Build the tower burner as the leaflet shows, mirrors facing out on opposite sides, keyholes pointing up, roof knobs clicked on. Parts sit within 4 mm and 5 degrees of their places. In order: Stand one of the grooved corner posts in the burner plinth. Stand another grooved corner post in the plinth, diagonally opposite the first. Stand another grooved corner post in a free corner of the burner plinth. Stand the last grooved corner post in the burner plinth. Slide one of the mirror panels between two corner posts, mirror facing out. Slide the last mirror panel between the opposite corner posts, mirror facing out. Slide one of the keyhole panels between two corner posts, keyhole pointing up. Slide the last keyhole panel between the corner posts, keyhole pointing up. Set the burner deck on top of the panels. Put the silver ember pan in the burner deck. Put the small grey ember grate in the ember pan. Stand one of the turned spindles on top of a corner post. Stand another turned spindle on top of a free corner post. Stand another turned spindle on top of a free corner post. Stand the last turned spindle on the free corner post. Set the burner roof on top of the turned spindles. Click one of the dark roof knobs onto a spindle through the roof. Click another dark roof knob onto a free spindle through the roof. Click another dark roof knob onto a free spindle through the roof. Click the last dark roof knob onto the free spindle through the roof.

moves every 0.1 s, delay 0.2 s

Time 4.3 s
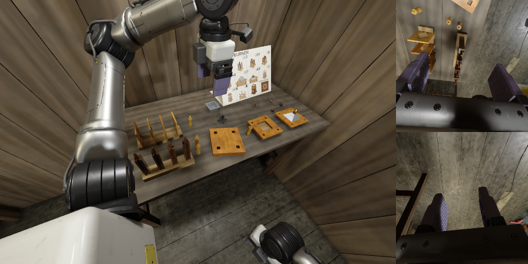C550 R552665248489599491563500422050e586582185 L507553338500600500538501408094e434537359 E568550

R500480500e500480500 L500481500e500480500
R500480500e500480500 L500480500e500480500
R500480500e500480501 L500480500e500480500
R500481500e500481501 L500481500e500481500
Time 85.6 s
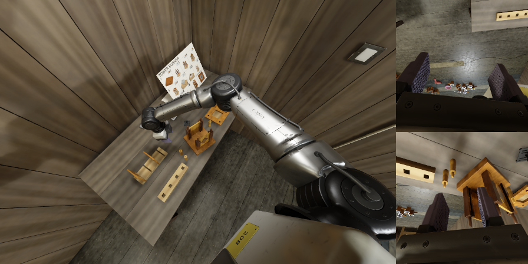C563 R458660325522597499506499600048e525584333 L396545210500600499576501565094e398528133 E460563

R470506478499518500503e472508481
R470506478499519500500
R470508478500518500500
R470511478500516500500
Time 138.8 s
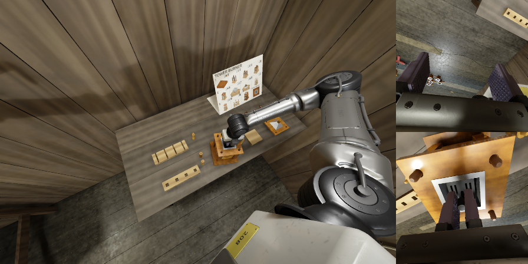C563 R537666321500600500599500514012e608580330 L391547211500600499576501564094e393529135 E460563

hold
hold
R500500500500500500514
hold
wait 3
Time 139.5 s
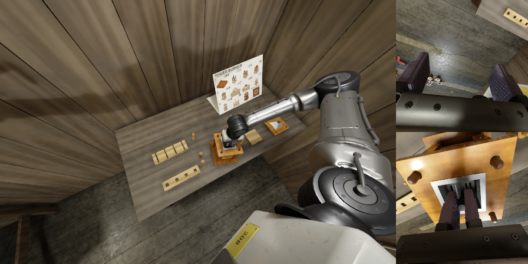C563 R537666321500600500599500514012e607580330 L391547211500600499576501564094e393529135 E460563

hold
hold
hold
R500494500
R499487500
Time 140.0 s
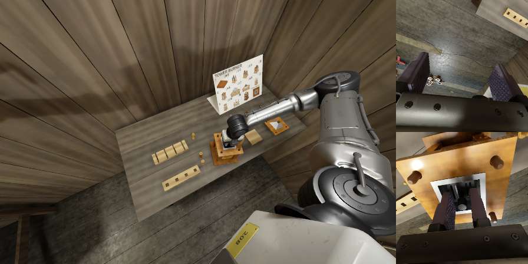C563 R537666321500600500599500514026e607580330 L391547211500600499576501564094e393529135 E460563

R495481498
R489480494500501500507
R476485487500502500500
R465491482500504500516
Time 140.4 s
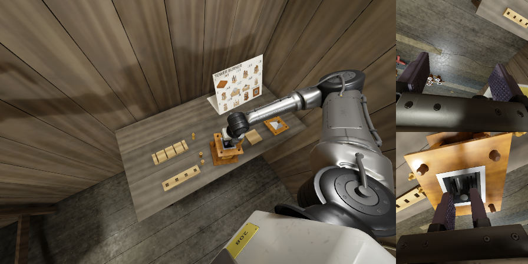C563 R535660320500600500599500514026e608579329 L391547211500600499576500564094e393529135 E460563

R457498478500505500500e453511521
R455504476500506500524
R458513478500506500500
R462523480500506500500
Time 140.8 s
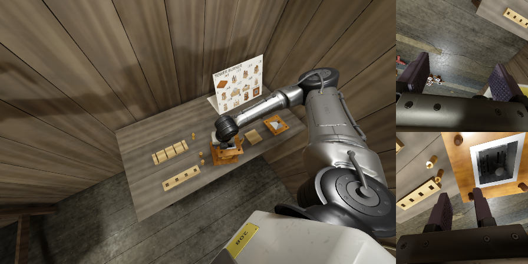C563 R520657312500600500600500508039e595582336 L391547211500600499576501564094e393529135 E460563

R470534484500506500500
R478542488500505501500e469527498
R487545492500505501500
R493542496500504500500
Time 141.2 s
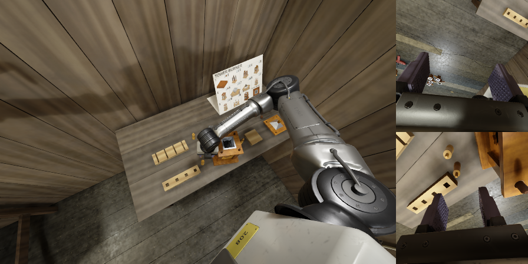C563 R505669304501600500600499498050e574592339 L391547211500600499576501564094e393529135 E460563

R497532498
R499520499500501500500
R500509501
hold
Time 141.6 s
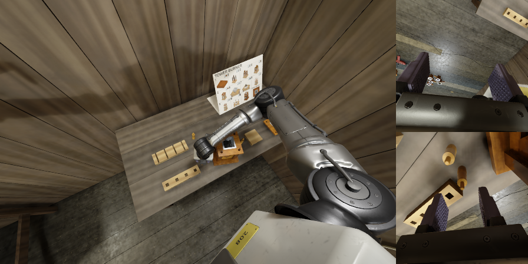C563 R502685302501600500600499494050e567602337 L391547211500600499576501564094e393529135 E460563

hold
hold
R501504500
R501510501500500501488
R501519501e496507497
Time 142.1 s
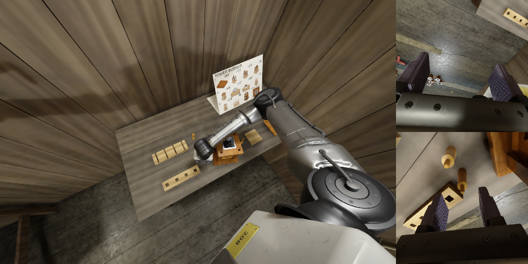C563 R502686302501600500600499494050e567604336 L391547211500600499576501564094e393529135 E460563

R500526501
R500528500
R501525500
R501518500
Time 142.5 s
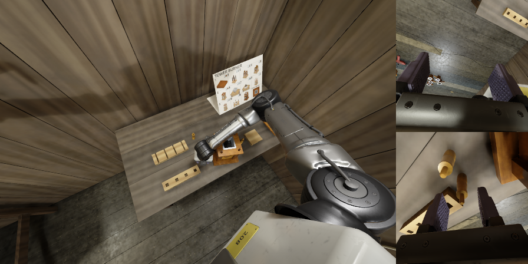C563 R502694303500600500600500494043e565607335 L391547211500600499576500564094e393529134 E460563

R499511500
R500505500
R500502500
hold
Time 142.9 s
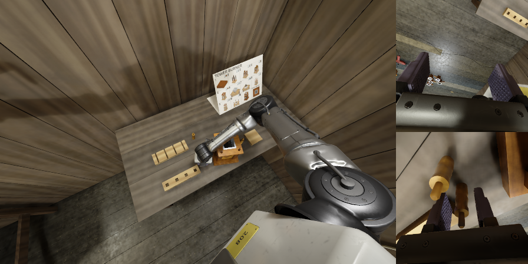C563 R502702303500600500600500493038e564611333 L391547211500600499576501564094e393529135 E460563

R500500500500500500462
R500499500
hold
hold
hold
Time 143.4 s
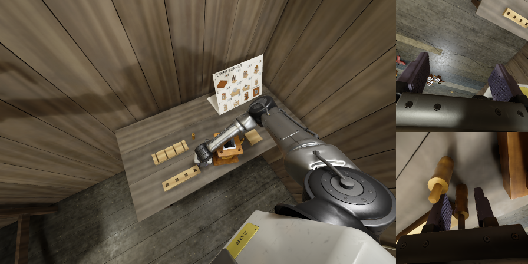C563 R502702303500600500600500494038e564612333 L391547211500600499576501564094e393529135 E460563

hold
hold
hold
hold
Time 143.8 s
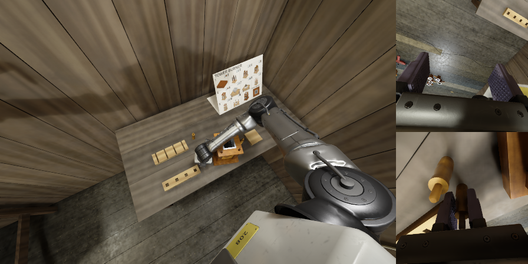C563 R502702303500600500600500494019e564611333 L391547211500600499576501564094e393529135 E460563

hold
R500494500
R500486500
R500474500500499500500e503485507
R500464500500498500500e505479510
R500455502500497500500e507476510
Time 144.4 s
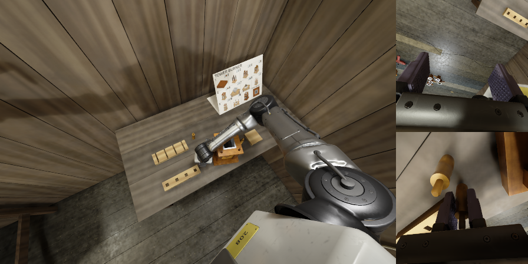C563 R502699303500600500600500494019e565610333 L391547211500600499576501564094e393529135 E460563

R502452503500496499500e510474510
R504451505500495499500e512472509
R506452508500495500500e515471508
R509453512500495500500e520471506
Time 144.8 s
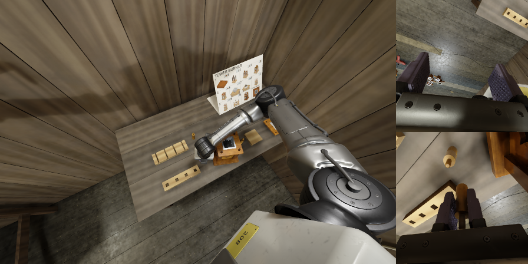C563 R503681303500600500600500498019e568600338 L391547211500600499576500564094e393529135 E460563

R513456517500495500500e525469504
R518462524500495499500
R522469530500496499500
R525477534500496500500
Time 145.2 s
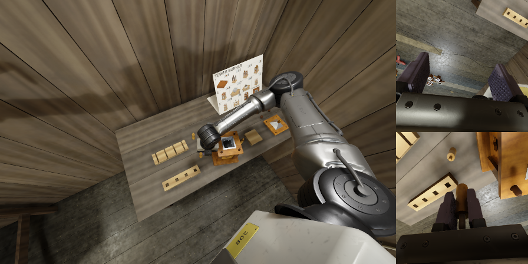C563 R507661308499600500600501506019e577587340 L391547211500600499576500564094e393529135 E460563

R527484536500496500500
R525492533500496500500
R520499527
R512506518
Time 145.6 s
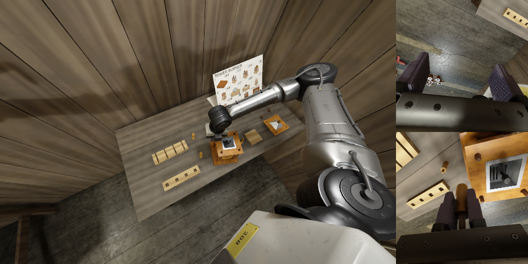C563 R517650322500600500599500512019e593578337 L391547211500600500576500564094e393529134 E460563

R506509509
R502507503
hold
hold
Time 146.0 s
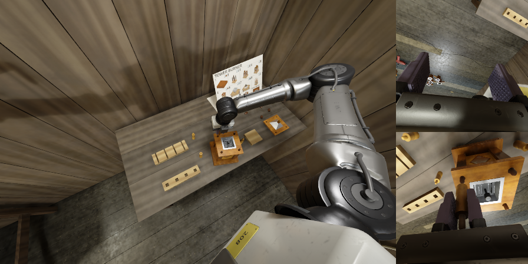C563 R523651331500600500599500514019e600577334 L391547211500600499576500564094e393529134 E460563

hold
R500501500500499500500
R500503500
R500505500
R500506499
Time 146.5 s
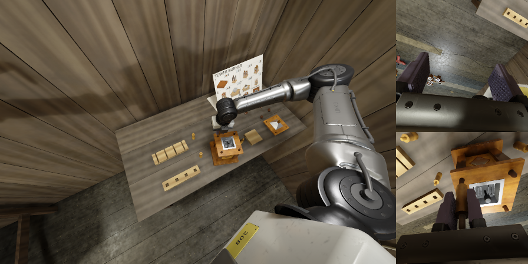C563 R523652331500600500599500514019e600577334 L391547211500600499576501564094e393529135 E460563

R500506500
R500505500
R500505500
R500505500
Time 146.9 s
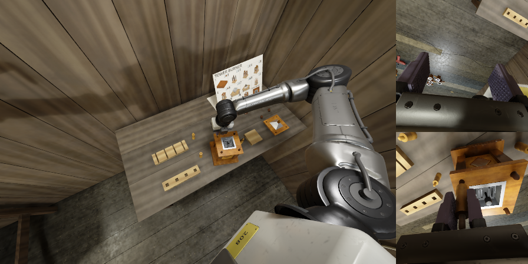C563 R523655331500600500599500515019e599578335 L391547211500600499576501564094e393529135 E460563

R500506500
R500506500
R500505500
R500505500
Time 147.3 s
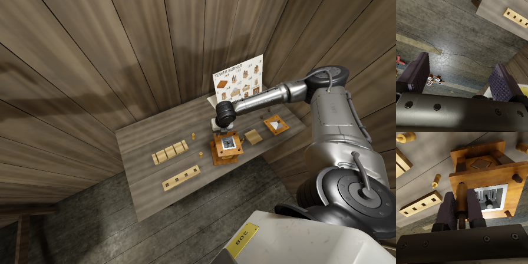C563 R523657331500600500599500515019e598579335 L391547211500600499576501564094e393529135 E460563

R500504500
hold
hold
hold
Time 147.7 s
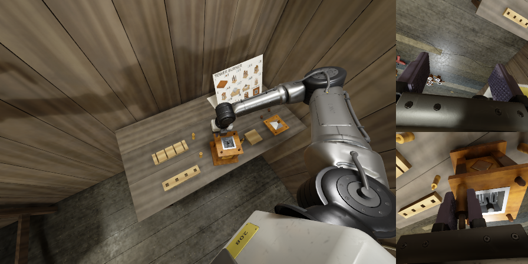C563 R523659331500600500599500515019e598580335 L391547211500600499576501564094e393529135 E460563

R500500500500500500514
hold
hold
hold
hold
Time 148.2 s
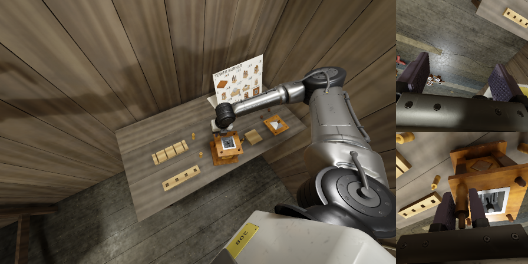C563 R523659331500600500599500515028e598580335 L391547211500600499576501564094e393529135 E460563

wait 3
R500494500e500494501
R500486500
R500474501
R500466500
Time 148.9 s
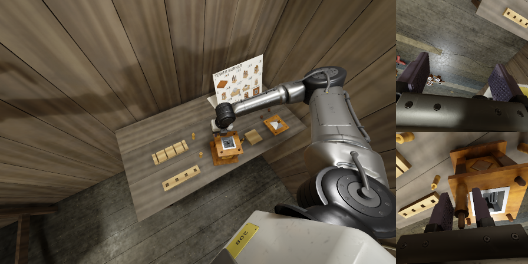C563 R523659331500600500599500515033e598579335 L391547211500600499576501564094e393529135 E460563

R497466501
R493472503500501499503
R485485507500502499500
R478498510500503500508
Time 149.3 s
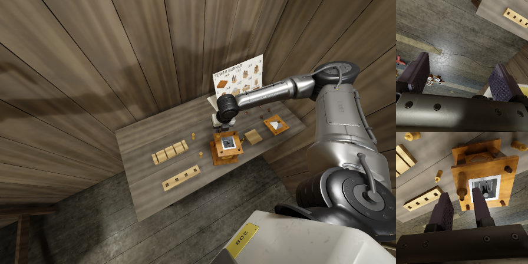C563 R523646331500600500599500515033e601574334 L391547211500600499576500564094e393529135 E460563

R471513513500504500500
R467524516500504500506e462508513
R466531516500505500500
R467534516500505501504
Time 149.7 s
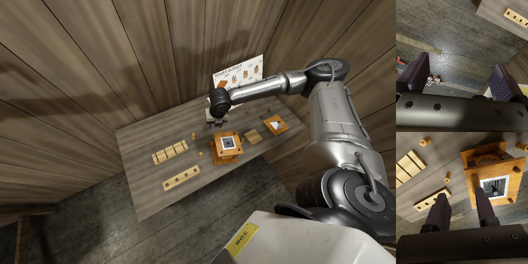C563 R514644335501600500599499510041e592575338 L391547211500600499576501564094e393529135 E460563

R469538515500505501500
R470539514500505500500
R473541513500506500500
R476543511501506501500
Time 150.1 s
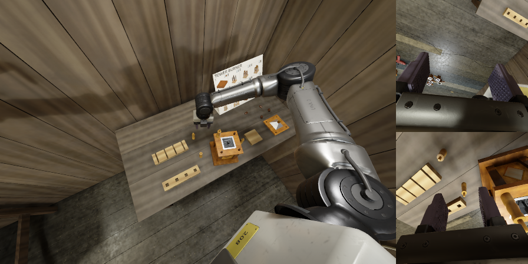C563 R500659342500600500600500503050e576582342 L391547211500600499576501564094e393529135 E460563

R483543508501505501500e472522496
R488541506500503500500
R493530504
R498519501
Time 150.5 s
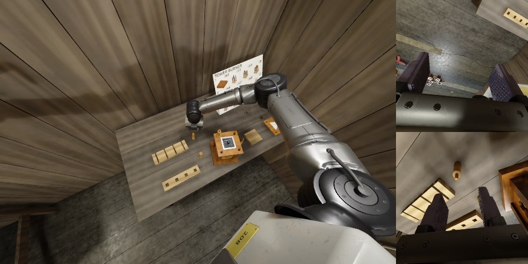C563 R490677347500600500600500495050e561592341 L391547211500600499576501564094e393529135 E460563

R500509500
hold
hold
hold
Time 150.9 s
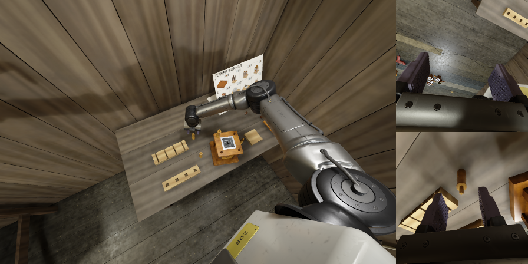C563 R488686348500600499600499494050e557597339 L391547211500600499576501564094e393529135 E460563

R500504500501501500497
R500510500501501500488
R500520499
R500527499
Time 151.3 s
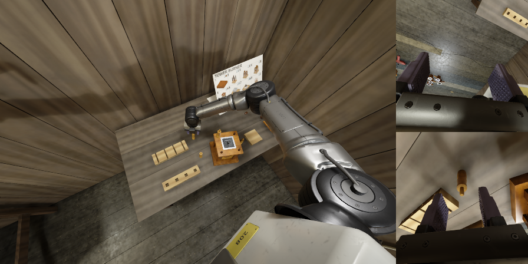C563 R488687348500600500600500494050e557598339 L391547211500600499576500564094e393529134 E460563

R500528499
R500525500
R500518501
R500511500e495504498
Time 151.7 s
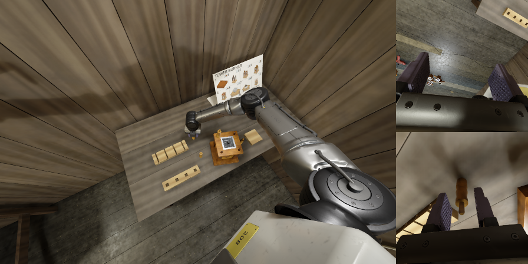C563 R488698347500600500600500493038e554604336 L391547211500600499576501564094e393529135 E460563

R500505500
hold
hold
R500500500500500501462
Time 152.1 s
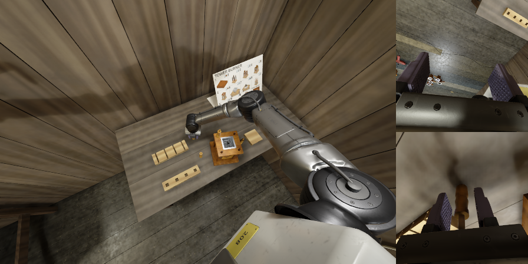C563 R488702348500600500600500493038e551606335 L391547211500600499576501564094e393529135 E460563

hold
R500500500
hold
hold
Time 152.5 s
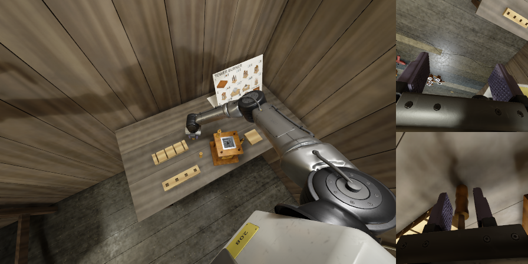C563 R488702348499600500600501493036e552606335 L391547211500600499576501564094e393529135 E460563

hold
hold
hold
R500494500
R502485501
